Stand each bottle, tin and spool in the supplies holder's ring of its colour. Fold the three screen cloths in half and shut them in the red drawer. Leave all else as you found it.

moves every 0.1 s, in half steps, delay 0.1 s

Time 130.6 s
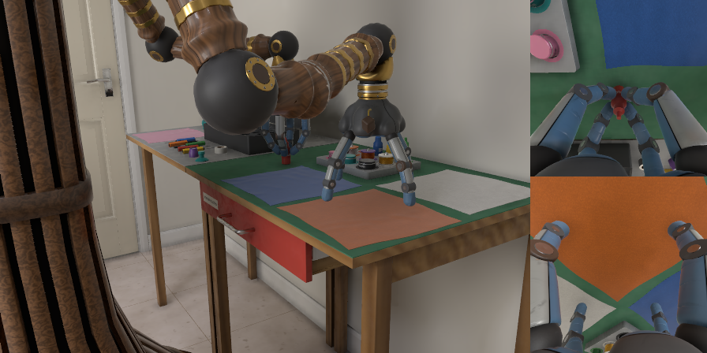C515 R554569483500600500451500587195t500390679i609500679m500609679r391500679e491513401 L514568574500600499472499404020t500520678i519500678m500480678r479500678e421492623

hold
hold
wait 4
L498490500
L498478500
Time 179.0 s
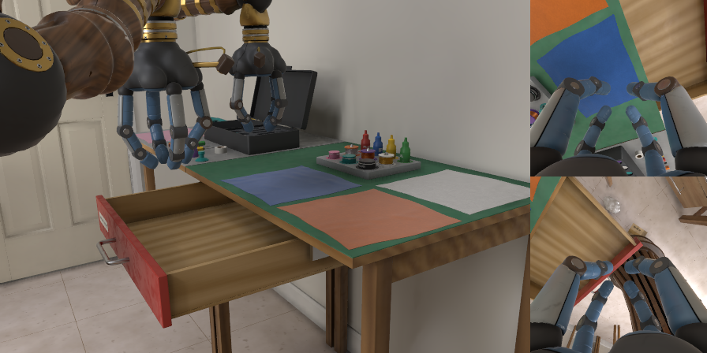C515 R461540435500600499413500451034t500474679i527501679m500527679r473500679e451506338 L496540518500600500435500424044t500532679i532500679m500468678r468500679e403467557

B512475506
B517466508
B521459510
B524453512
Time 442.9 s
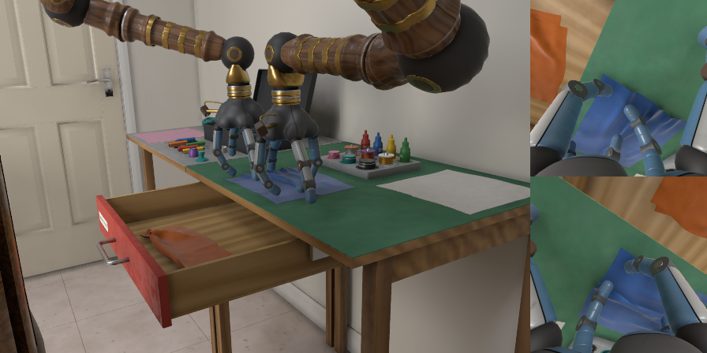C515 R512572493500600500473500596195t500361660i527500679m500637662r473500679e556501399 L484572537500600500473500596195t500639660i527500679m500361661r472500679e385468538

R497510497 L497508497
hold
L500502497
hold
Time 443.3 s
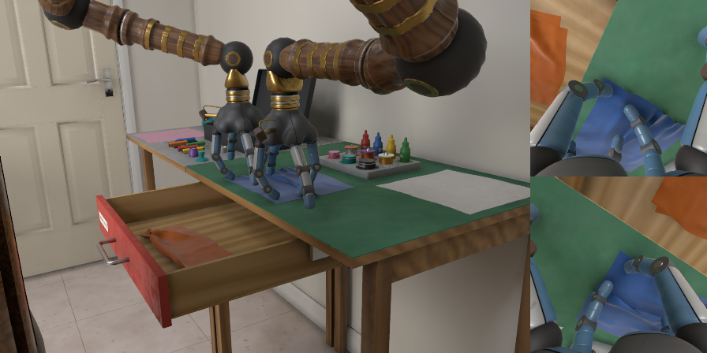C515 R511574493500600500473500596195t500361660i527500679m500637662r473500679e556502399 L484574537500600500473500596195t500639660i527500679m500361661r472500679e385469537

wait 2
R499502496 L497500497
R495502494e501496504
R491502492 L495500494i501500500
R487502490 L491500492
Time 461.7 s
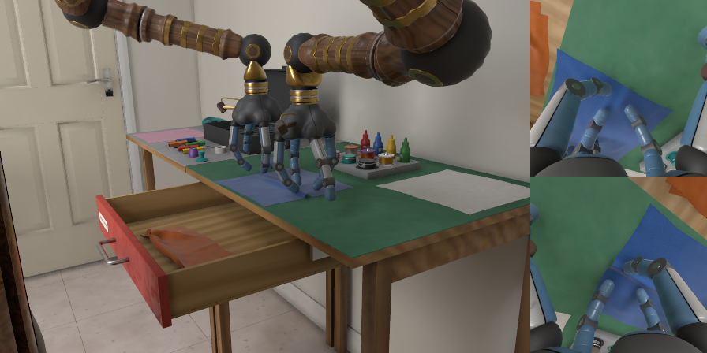C515 R522572498500600500473500596180t500361660i524500679m500561684r476500678e557499400 L495570543500600500473500596160t500639660i530500679m500460679r471500679e395469539

Rm500513500
Rm500513499
Rm500513499 Li495500500m500493500r505500500
Rm500513499 Lm500488503
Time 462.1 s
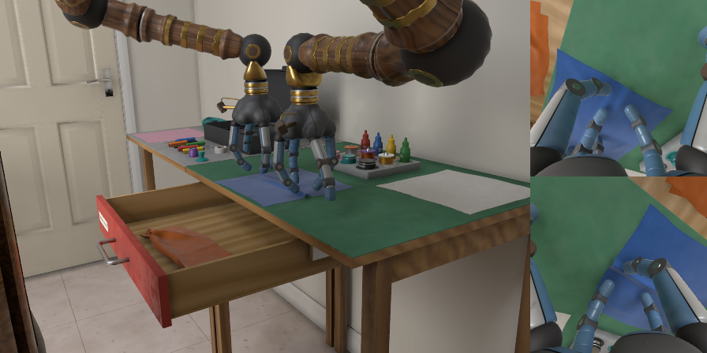C515 R522572498500600500473500596195t500361660i524500679m500577684r476500678e557499400 L495570543500600500473500596160t500639660i530500679m500460679r471500679e395469539

Rm500513498 Lm500488503r504500500
Rm500513498 Lm500488502
Rm500513497 Lm500488502
Rm500513497 Lm500488501
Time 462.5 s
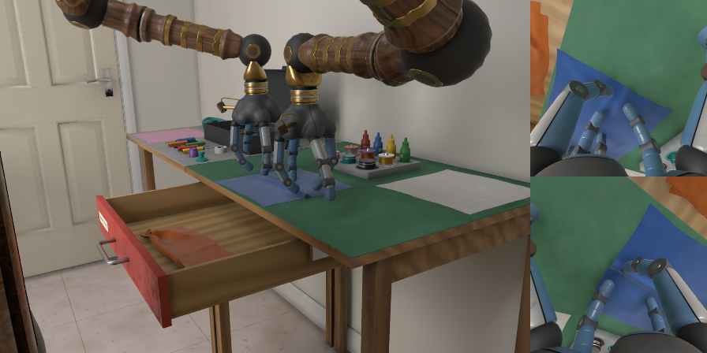C515 R522572498500600500473500596195t500361660i524500679m500593682r476500678e557499400 L495570543500600500473500596172t500639660i525500679m500447681r475500679e395469539

Rm500512496 Lm500488501
Rm500512496 Lm500488501
Rm500512495 Lm500487500
Rm500512495 Lm500487500
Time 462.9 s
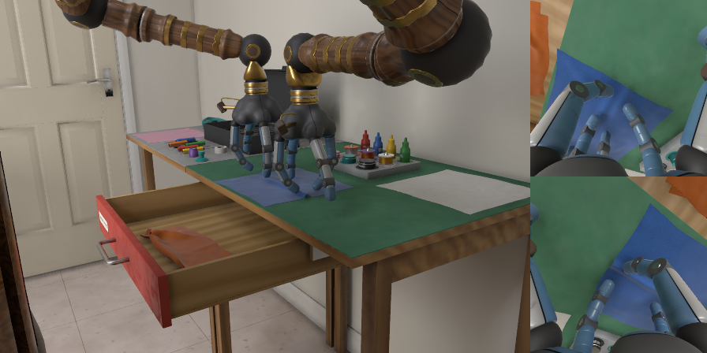C515 R522572498500600500473500596195t500361660i524500679m500609678r476500678e557499400 L495570543500600500473500596188t500639660i525500679m500432683r475500679e395469539

Rm500512494 Lm500487499
Rm500512494 Lm500487499
Rm500512494 Lm500487498
Rm500511494 Lm500487498
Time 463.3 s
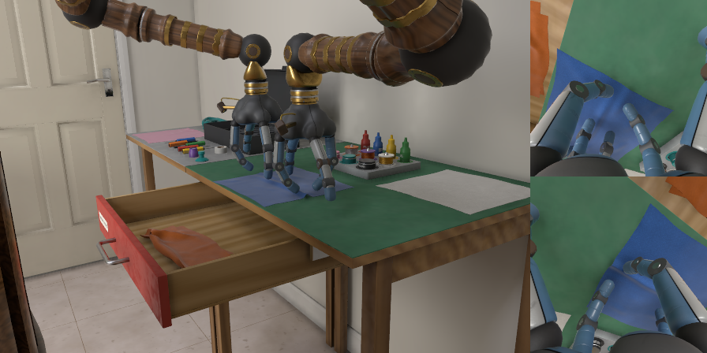C515 R522572498500600500473500596195t500361660i524500679m500621672r476500678e557499400 L495570543500600500473500596195t500639660i525500679m500418683r475500679e395469539

Rm500508494 Lm500487497
Rm500505496 Lm500487497
Rm500506495 Lm500488496
Lm500488496
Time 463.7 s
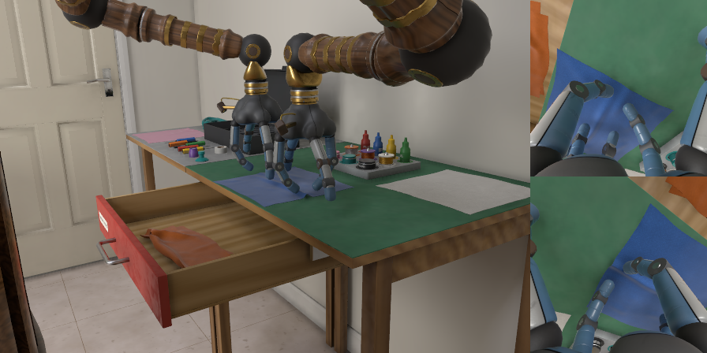C515 R522572498500600500473500596195t500361660i524500679m500634665r476500678e557499400 L495570543500600500473500596195t500639660i525500679m500400680r475500679e395469539

Lm500488495
Lm500488495
Lm500488495
Lm500488494
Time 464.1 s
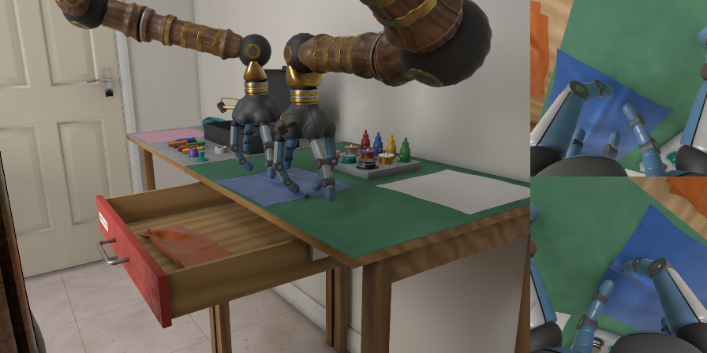C515 R522572498500600500473500596195t500361660i524500679m500639661r476500678e557499400 L495570543500600500473500596195t500639660i525500679m500385674r475500679e395469539

Lm500488494
Lm500489493
Lm500489493
Lm500491494
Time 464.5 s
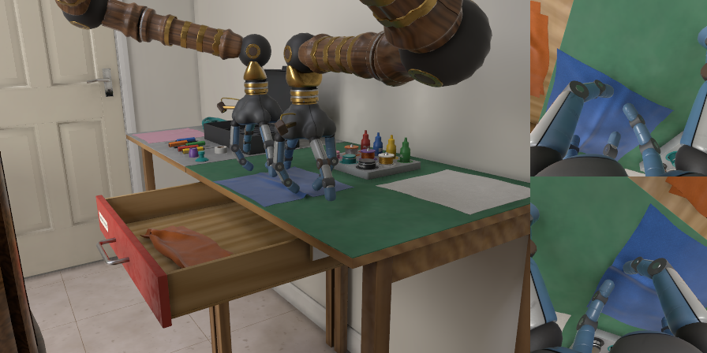C515 R522572498500600500473500596195t500361660i524500679m500639661r476500678e557499400 L495570543500600500473500596195t500639660i525500679m500372668r475500679e395469539

hold
Lm500497498
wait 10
R497500497
R497504497
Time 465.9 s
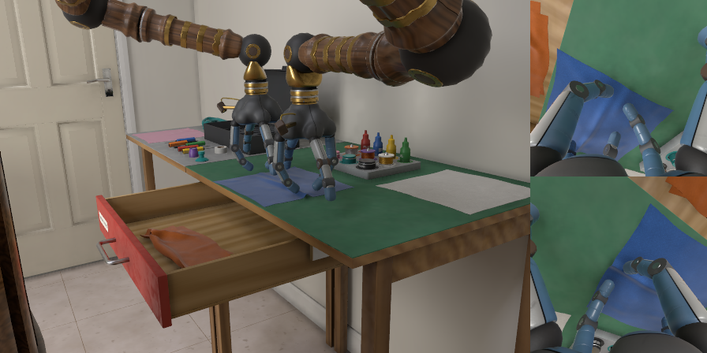C515 R522572498500600500473500596195t500361660i524500679m500639661r476500678e557499400 L495570543500600500473500596195t500639660i525500679m500362662r475500679e395469539

R497506497
R499506496
R499504496
R499504496
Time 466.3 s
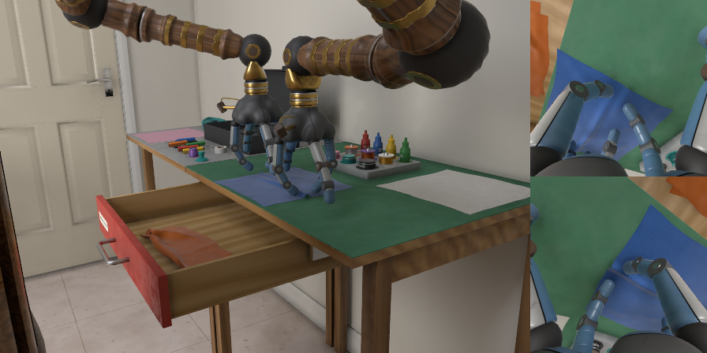C515 R521574498500600500473500596195t500361660i524500679m500639661r476500678e557500400 L495570543500600500473500596195t500639660i525500679m500362662r475500679e395469539

hold
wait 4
Ri495500500r505500500
hold
Ri495500500r505500500
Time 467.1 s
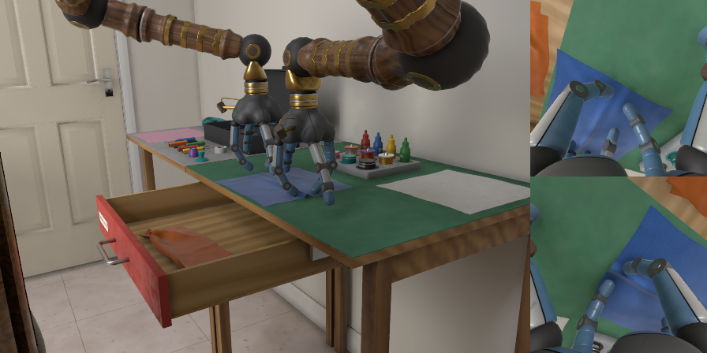C515 R521574498500600500473500596195t500361660i524500679m500639661r476500679e557500400 L495570543500600500473500596195t500639660i525500679m500362662r475500679e395469539

Ri495500500r505500500
Ri495500500r505500500
Ri494500499
hold
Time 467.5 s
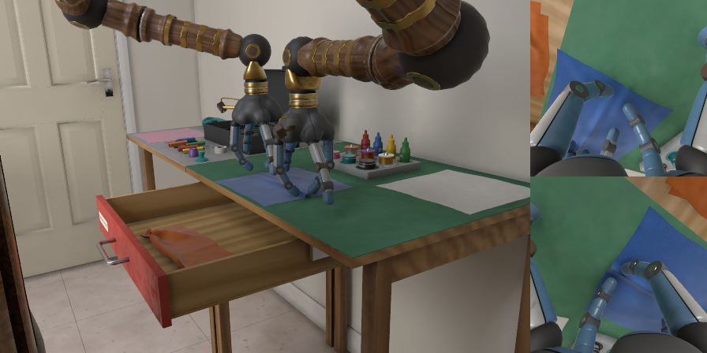C515 R521574498500600500473500596195t500361660i520500680m500639661r482500679e557500400 L495570543500600500473500596195t500639660i525500679m500362662r475500679e395469539

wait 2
R500500497
hold
Ri493500498r506500499
hold
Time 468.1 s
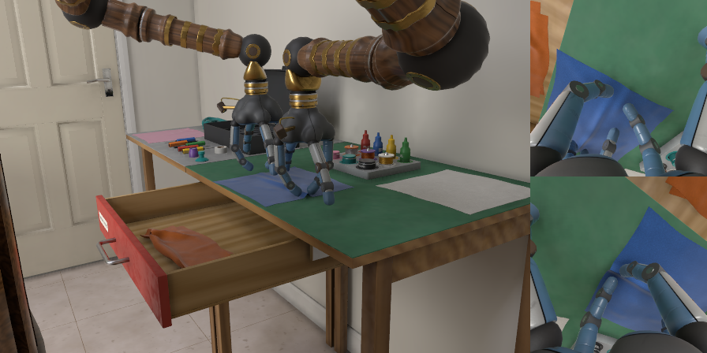C515 R521574498500600500473500596195t500361660i516500679m500639661r485500679e557500399 L495570543500600500473500596195t500639660i525500679m500362662r475500679e395469539

Ri493500498r507500498
Ri494500497r506500497
Ri495500498
hold
hold
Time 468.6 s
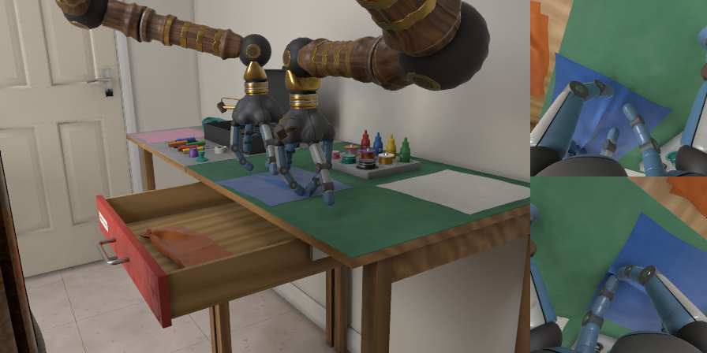C515 R521574498500600500473500596195t500361660i509500678m500639661r491500678e557500399 L495570543500600500473500596195t500639660i525500679m500362662r475500679e395469539

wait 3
R500496497
R500492497
R499488498
R499486498
R499484496
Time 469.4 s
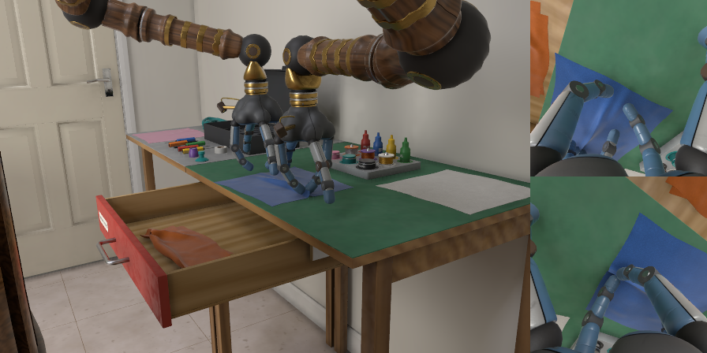C515 R521573498500600500473500596195t500361660i509500678m500639661r490500678e557500400 L495570543500600500473500596195t500639660i525500679m500362662r475500679e395469539

R499482496
R499484498e504488507
R500490497
R500494497
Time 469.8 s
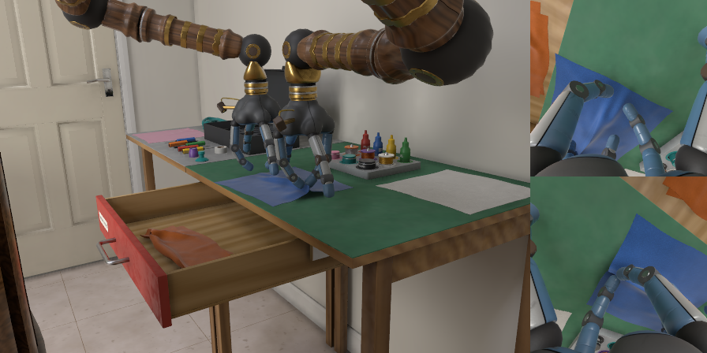C515 R521570498500600500473500596195t500361660i509500678m500639661r490500678e558498400 L495570543500600500473500596195t500639660i525500679m500362662r475500679e395469539

hold
hold
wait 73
R500494497
R500490497
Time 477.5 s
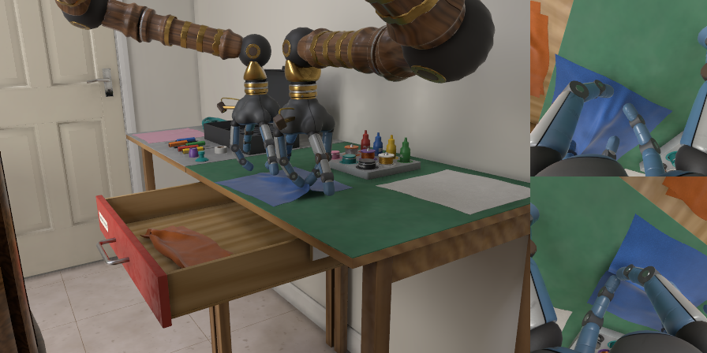C515 R521570498500600500473500596195t500361660i509500678m500639661r491500678e558498400 L495570543500600500473500596195t500639660i525500679m500362662r475500679e395469539

R499484498
R499482498
R497480500
R497478500
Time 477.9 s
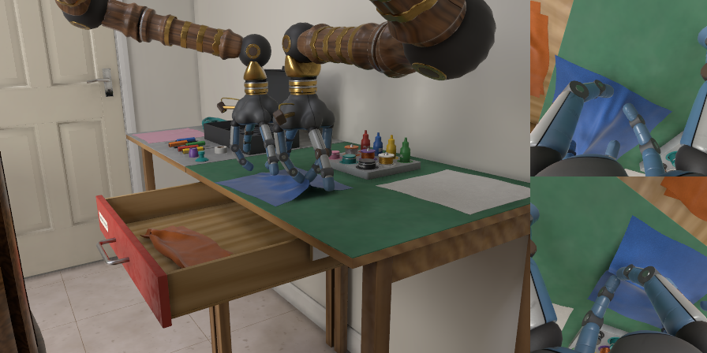C515 R521567498500600500473500596195t500361660i509500678m500639661r491500678e559497400 L495570543500600500473500596195t500639660i525500679m500362662r475500679e395469539

R498480501
R498486501
R499492498
hold
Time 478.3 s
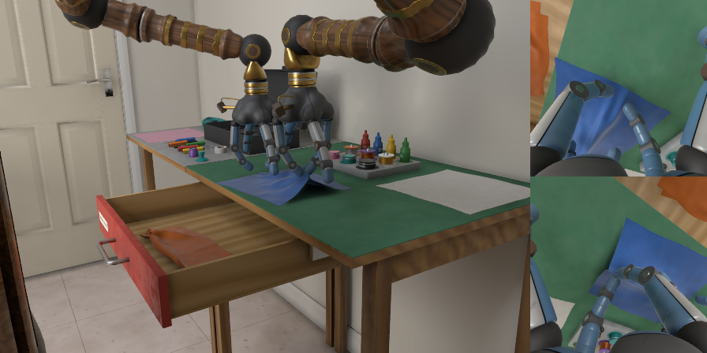C515 R521563499500600500473500596195t500361660i509500678m500639661r491500678e559495401 L495570543500600500473500596195t500639660i525500679m500362662r475500679e395469539

hold
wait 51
Li505500500r495500500
hold
hold
